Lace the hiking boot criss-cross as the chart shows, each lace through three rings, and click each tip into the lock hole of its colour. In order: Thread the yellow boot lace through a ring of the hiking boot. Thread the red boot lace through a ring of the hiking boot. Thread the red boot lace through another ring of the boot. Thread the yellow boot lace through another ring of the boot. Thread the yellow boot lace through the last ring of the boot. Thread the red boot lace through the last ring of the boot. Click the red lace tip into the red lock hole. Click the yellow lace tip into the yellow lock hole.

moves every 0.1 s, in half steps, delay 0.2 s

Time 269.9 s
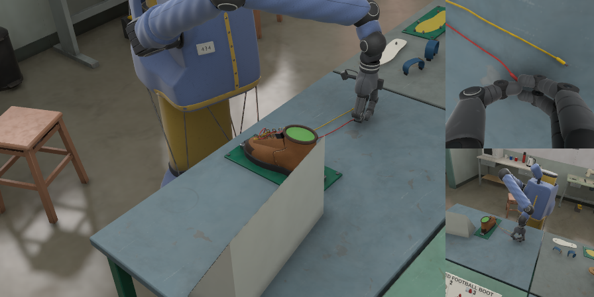C536 R590776648495600499554503584000t500493658i515506660m485506660e488657641

R515512511t500502499i500498499m500497499
R510506508500500498500
R503500503
hold
hold
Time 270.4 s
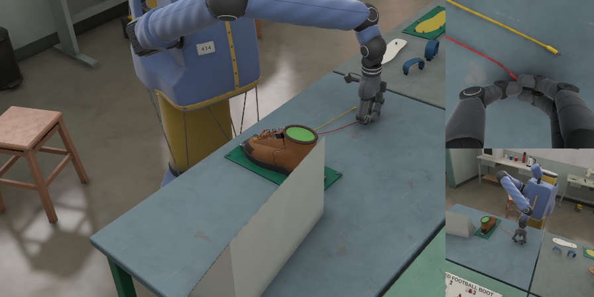C536 R594779649500600500557500582000t500493658i515505660m485506660e489659640

hold
hold
Rt500500499i500501500m500500499
hold
Rt500499500m500501500
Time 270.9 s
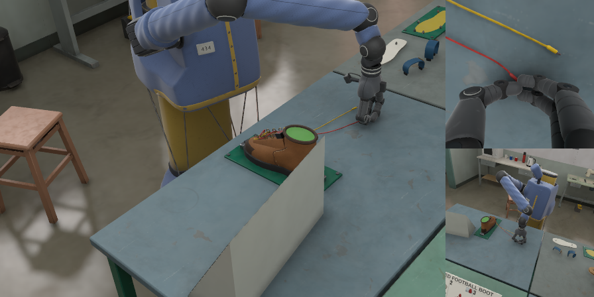C536 R593779649500600500557500582000t500493658i515505660m485505660e489659640

Rt500496500i500504500m500504500
Rt500493501i500507501m500507501
Ri500507501
Ri500505500
Rt500498500m500502500
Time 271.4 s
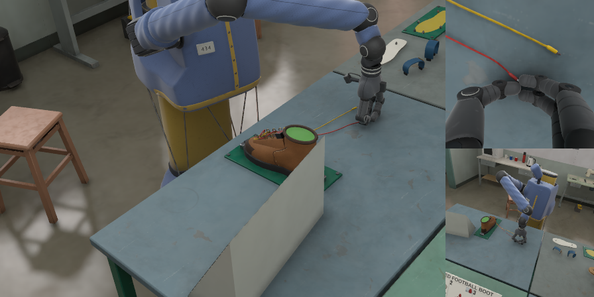C536 R593779649500600500557500582000t500488658i515510660m485511660e489659640

hold
hold
hold
hold
hold
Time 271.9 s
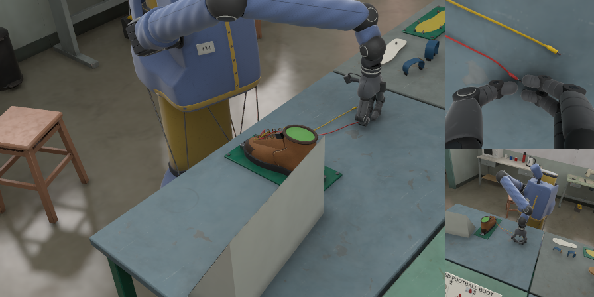C536 R593779649500600500557500582006t500485659i515514660m485513660e489659640

R500488502
R500474502500498500500e500484510
R499462504500492500500
R498452507498482500500
R496432509500468500500
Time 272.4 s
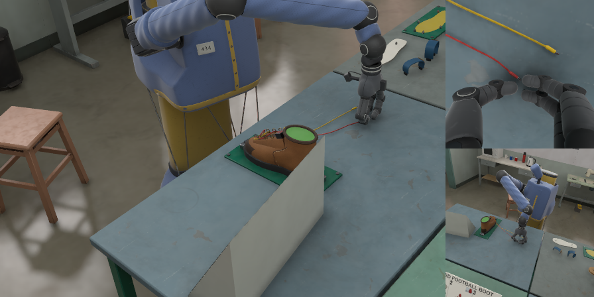C536 R593776649500600501556500583006t500485659i515514660m485513660e488656642

R495412514500458502500
R493396514500448502500e487428555
R494386516500442502500
R494380518500440500500
R494382516500442502500
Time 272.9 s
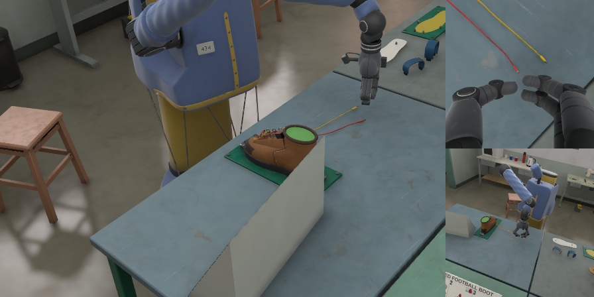C536 R592757652499600500527500596006t500485659i515514660m485513660e484643650

R494382516500442502500e490428583
R494388518500438502500
R491418521500434502500
R491454521500430502500
R492478518500426502500
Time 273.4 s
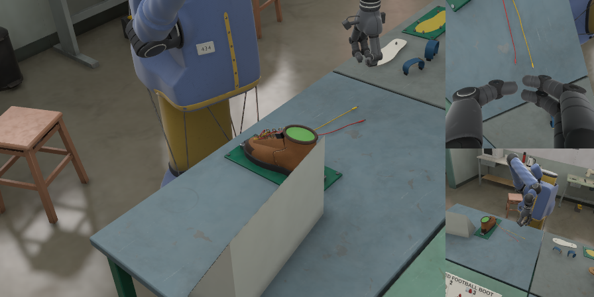C536 R590723656499600500464500593006t500485659i515514660m485514660e477619673

R494488516500426502500
R492492518502426501500
R492494518502426501500
R490496517502426501500
R492500516502426500500
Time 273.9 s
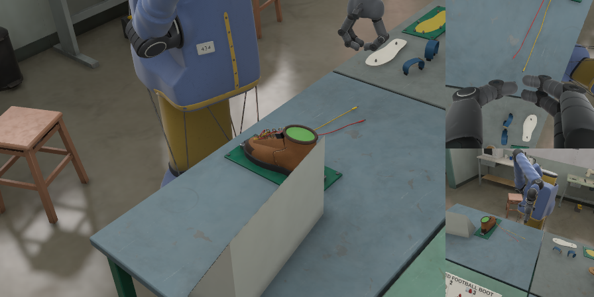C536 R588718661497600500412498548006t500485659i515514660m485514660e475612685

R492504518502426500500e497492511
R492514518502428501500e500504492
R492552518502430501500e507514478
R492594518502434501500e515522469
R490614519502436501500e522532455
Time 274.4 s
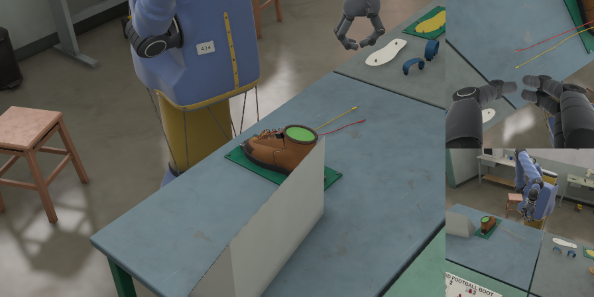C536 R585721665497600500402497480006t500485659i515514660m485514660e474611687

R492616518502438501500e527536458
R492614516502438500500e532538463
R492614518502438500500e535544458
R492614516502438501500e536554446
R494606516502442501500e535560442
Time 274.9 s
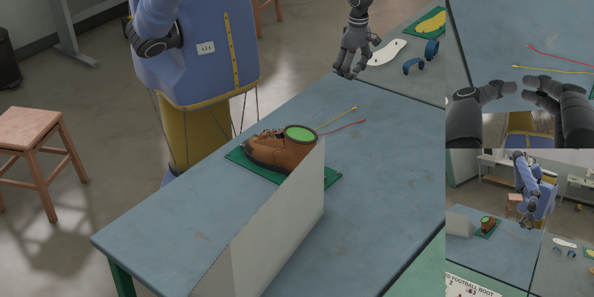C536 R583753669495600500431496427006t500485659i515514660m485514660e482620677

R497564511502464500500e521540460
R497518505
hold
hold
R503506495500484500500
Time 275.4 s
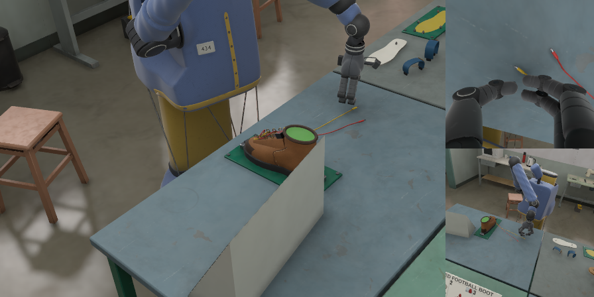C536 R582771672495600500460498409006t500485659i515514660m485514660e486628670

R504516491500470500500e510514491
R502518491500466500500e509522479
R500516490500466500500e509518485
R500516492498468500500e509518485
R501518496498470499500e509524477
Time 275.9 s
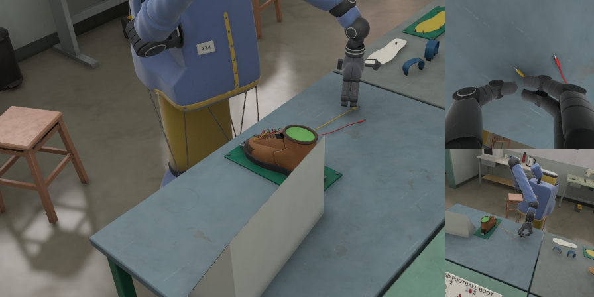C536 R582774670495600499480498402006t500485659i515514660m485514660e488630668

R501522498500482498500
R502520500500494500500
R500512502
hold
hold
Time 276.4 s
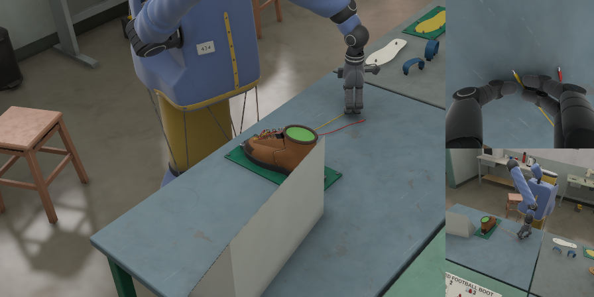C536 R582780668495600498497497400006t500485658i515514660m485514660e490634664

Rt500505500i500496500m500496500
Ri500495500m500495500
Rt500505500
Rt500504500i500495500m500501500
Rt500504500i500495500m500501500
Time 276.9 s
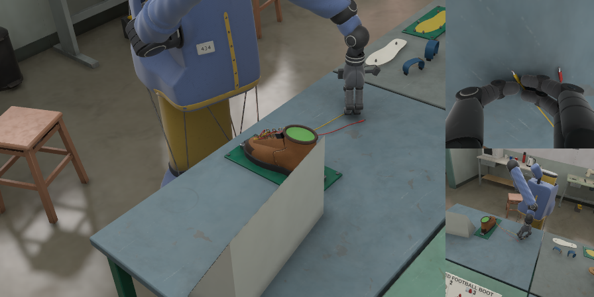C536 R582779668496600497497497400000t500489658i515510660m485512660e490634664

R499500504t500504500i500495500
Rt500504500i500500499
Rt500500499i500499499m500499500
R501500504t500502498i500497498m500497499
Ri500496498
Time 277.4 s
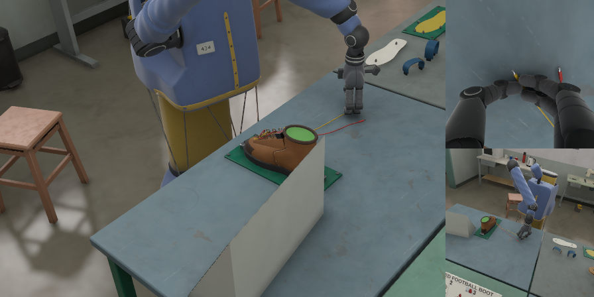C536 R582779668496600497497497400000t500493659i515508661m485513660e489634664

hold
hold
R499492502
R499486502
R499480502
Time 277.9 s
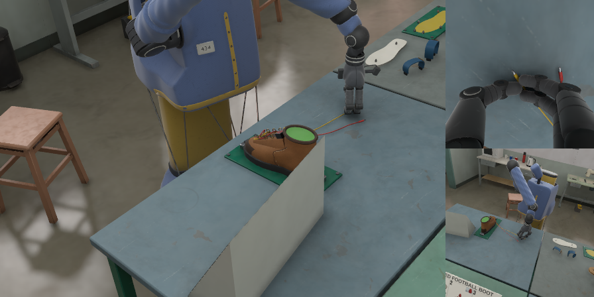C536 R583779668496600497497497400000t500493658i515508660m485511659e490634664

R500476502
R500466502
R500462502
R499472502
hold
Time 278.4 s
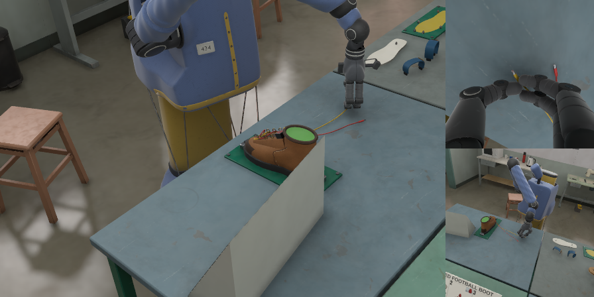C536 R582773668496600497497497400000t500493658i515507660m485510659e487631666

hold
hold
hold
R500498502
R487486491501514496500e476492487
R467464473505536486500e425484453
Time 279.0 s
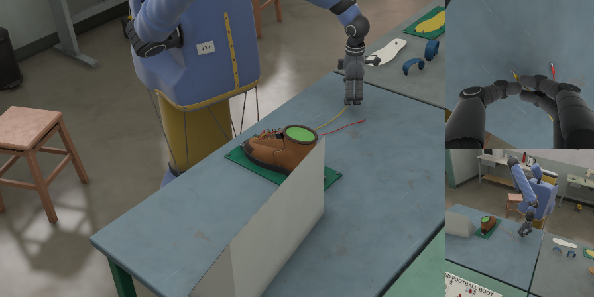C536 R582771668496600497497497400000t500493658i515507660m485510659e486630667

R449448461507552478500e383488420
R440444457508558475500e367496411
R440444459511560477500e364500418
R442442459511562477500e363504429
R442440457510564475500e362508439
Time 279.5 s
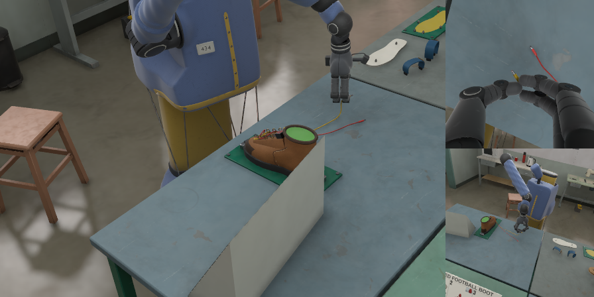C536 R572761660512599502458506410000t500493658i515507660m485510659e457626649

R440442455510566475500e360512450
R435444454510568475500e362514460
R435452452517568475500e362526460
R437462454523564476500e363542455
R439476453529560474500i500497499e362560451
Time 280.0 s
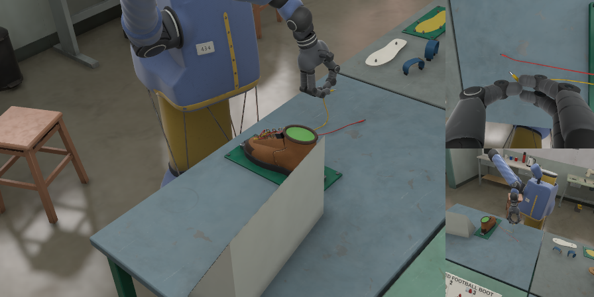C536 R555745646535594497417530453000t500493658i515507660m485510659e418629635

R441484453535556473500e361572454
R440488455536554472500e360580460
R440490455536554472500e365584469
R440492455536554472500e367588479
R440492455536556472500e369590487
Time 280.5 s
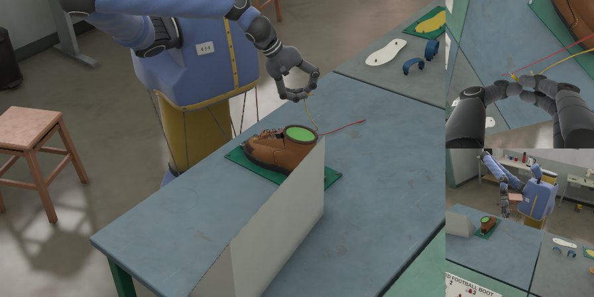C536 R539740633556583499418556515000t500493658i515507660m485510659e381648624

R435496454538556472500e371594497
R432498449542554469500e370598507
R429504445542548471500e374604515
R428512442543540473500e377612520
R436516448539532474500e395604526
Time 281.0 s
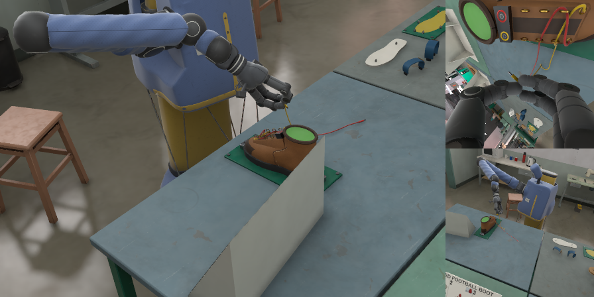C536 R522739619575566493457556571000t500493658i515506660m485510659e347673624

R449518461532526478500
R471518484523518486500
R500520510511508493500
R515516521
R512508516
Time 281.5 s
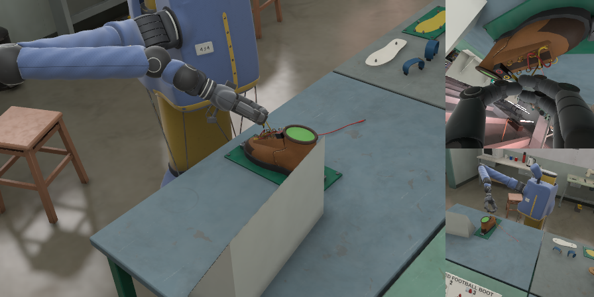C536 R509744608584554492486536592000t500493658i515506660m485510659e331690627

hold
R499496502500500500500
hold
hold
R507508502498502500500
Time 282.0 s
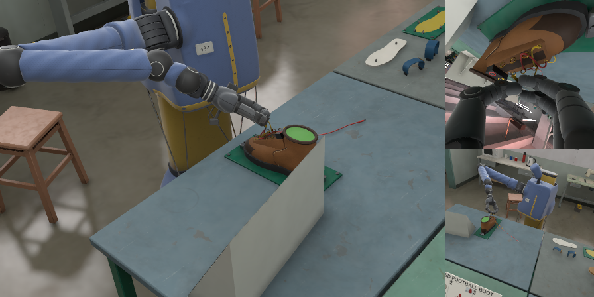C536 R511746611584554491487536593000t500493658i515506660m485510659e331691627

R511520501498504500500
R512524499498504500500
R508518498
R504508499
hold
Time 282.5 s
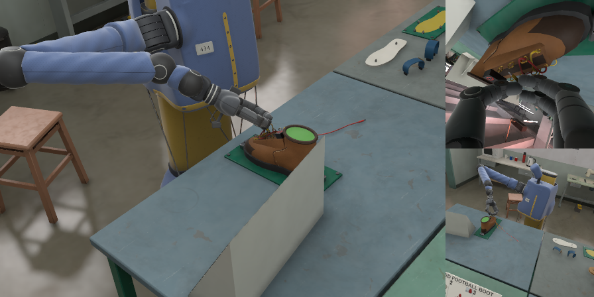C536 R512749610584554489489536592000t500493658i515506660m485510659e333691625

hold
hold
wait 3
R500498502504504501500
R500498502514510499500e497498503
R500496502522514497500
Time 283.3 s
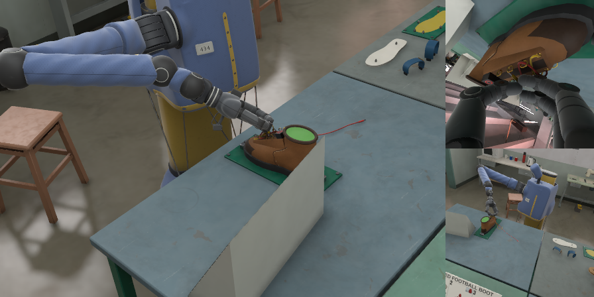C536 R513751610583554489490535593000t500493658i515506660m485510659e334691625

R500496502526516498500
R500496500522514497500
R500498498
R497500495502502500500
R496502493
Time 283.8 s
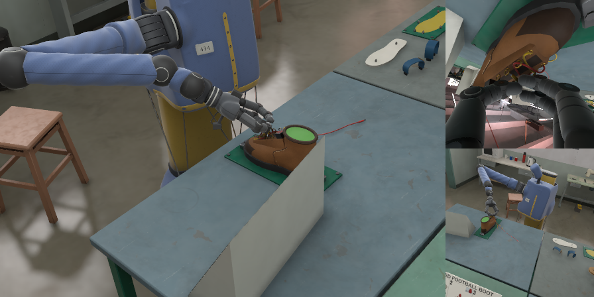C536 R512751609583554489502518598000t500493658i515506660m485510659e334691625

R496502493
R500498502
Rt500501499
R503498503
hold
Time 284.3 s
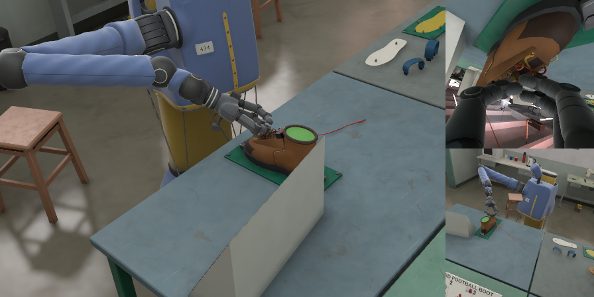C536 R512751608583554489502518598000t500494658i515507660m485510659e333692625

hold
hold
R504494507
R507494511
R504494509
hold
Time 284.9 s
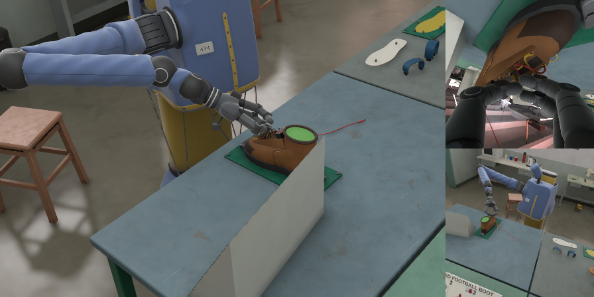C536 R513751609583554489502518598000t500494658i515507660m485510659e334691625

hold
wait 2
R502498501
R504498501502500500500
R504498501
R504500499
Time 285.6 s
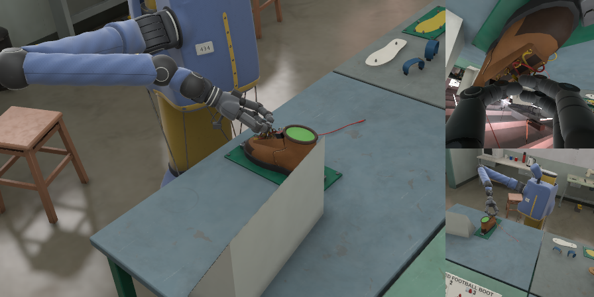C536 R513751609583554489502518598000t500494658i515507660m485510659e334691624

R501500496
R497500495
R494500493
R496502493
R501498504
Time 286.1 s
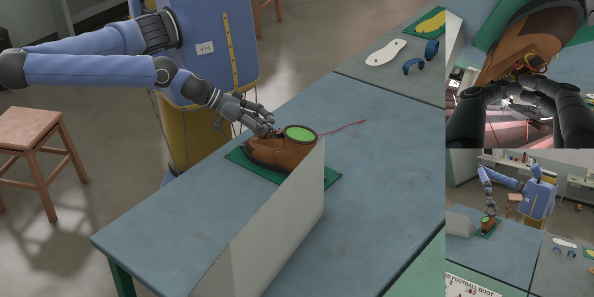C536 R513751608583554489502517599000t500494658i515507660m485510659e334692624

R503498503
hold
hold
R500496502500500500500
hold
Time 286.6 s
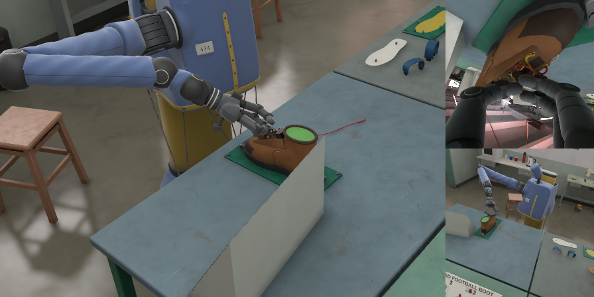C536 R513751608583554489502517599000t500494658i515507660m485510659e334692624

hold
R503496505
R504496509
R504496509
hold
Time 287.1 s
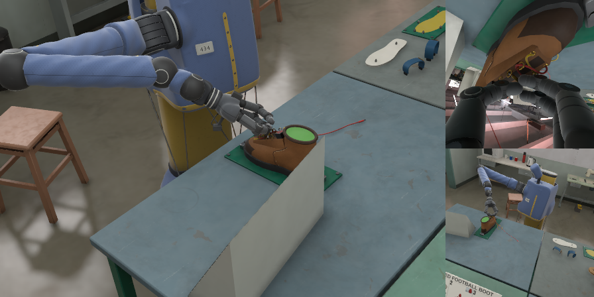C536 R513751608583554489502517599000t500494658i515507660m485510659e334692624

hold
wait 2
R499496504502502500500
R497494505504502501500
hold
R499496504502500500500
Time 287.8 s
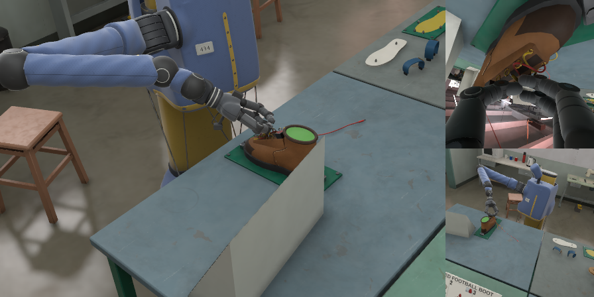C536 R513751609583554489503515599000t500494658i515507660m485510659e334692624

R499496504502502500500
R496496501502502500500
R498498499
R497500495
R497502495
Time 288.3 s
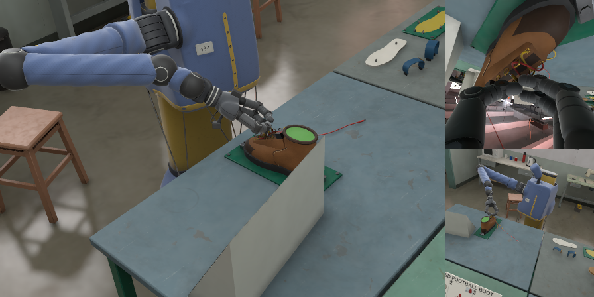C536 R512750609583554490504513599000t500494658i515507660m485510659e333692625

R497502495
R497500495
R496500493
R497500495
R497500497
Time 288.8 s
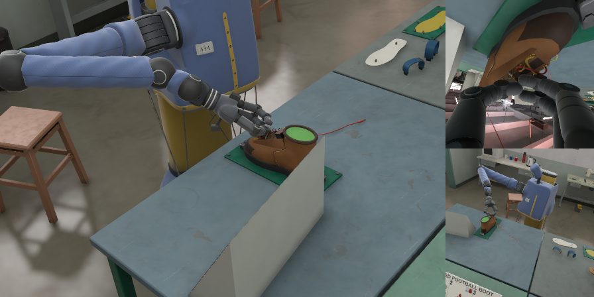C536 R511751607583554490504513599000t500494658i515507660m485510659e332694625

hold
R500498502
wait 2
Rt500501499
Rt500498500i500501499m500501500
R500496502t500493501i500505500m500503501
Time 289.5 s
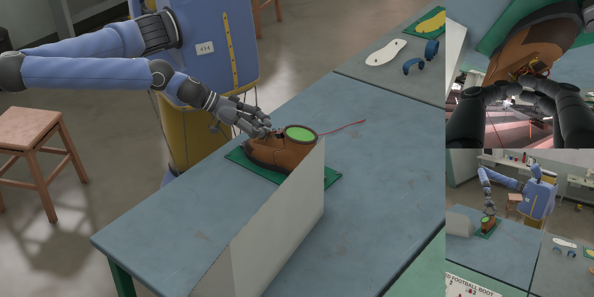C536 R510752606583554490504513599000t500494658i515507660m485510659e332694625

Rt500492501i500507500
Rt500493501
hold
Rt500497500
hold
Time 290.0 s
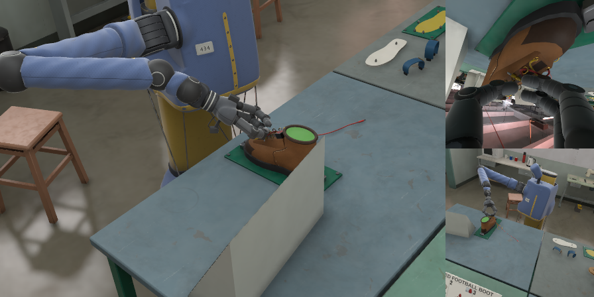C536 R510752606583554490504513599005t500485659i515513660m485513660e332694625

hold
Rt500501500m500501500
hold
hold
hold
